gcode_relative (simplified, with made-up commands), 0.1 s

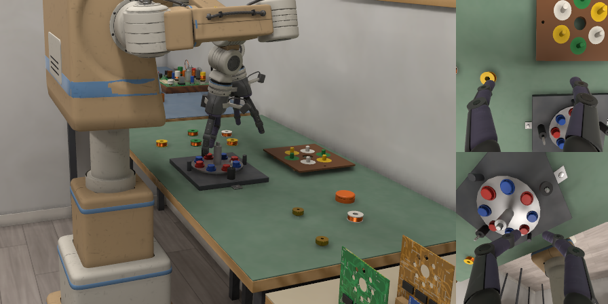R 260 -33 91, -12 12 -99, -59 -81 -2, 36, tips 0 -27 146, 0 26 147. L 455 131 93, 27 -6 -96, 4 -100 7, 126, tips 0 75 146, 0 -74 146. Base. Camera -310 -1436 543, 39 87 -30, 92 -40 3

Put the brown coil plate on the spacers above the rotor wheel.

T1 G91 G1 X6.4 Y-19.3 Z-1.7 A-0.9 B-2.0 C3.6 S36.9
T2 G91 G1 X15.0 Y-15.1 Z-3.0 A0.0 B-2.0 C-3.3 S126.1
